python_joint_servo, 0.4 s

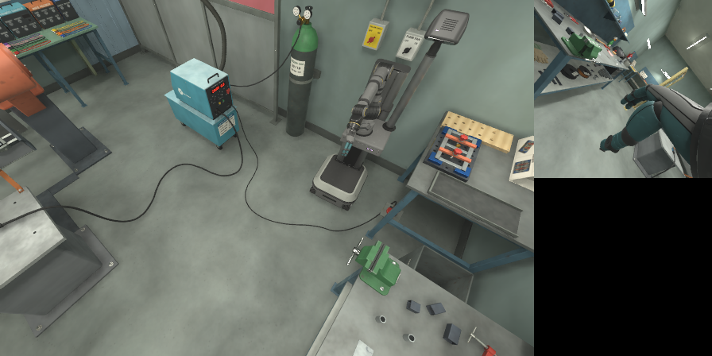R joints -27 -10 -29 118 15 15 -26, 519 0 405, 34 0 -94, 93 14 34, 70, tips 12 -2 104, 18 80 106, 4 81 106. Torso joints 491. Base. Camera 1413 86 1325, -47 -32 -83, -54 84 -2
arm.servo_j([-0.468, -0.174, -0.513, 2.053, 0.256, 0.268, -0.450])
arm.gripper.move(0.070)
arm.move_thumb(0.012, -0.002, 0.104)
arm.move_index(0.018, 0.080, 0.106)
arm.move_middle(0.004, 0.081, 0.106)
torso.move(0.491)
base.move(0.000, 0.000, 0.000)

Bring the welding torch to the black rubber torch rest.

arm.servo_j([-0.467, -0.174, -0.512, 2.053, 0.255, 0.268, -0.449])
arm.move_thumb(0.012, -0.002, 0.105)
base.move(0.048, -0.009, -0.247)
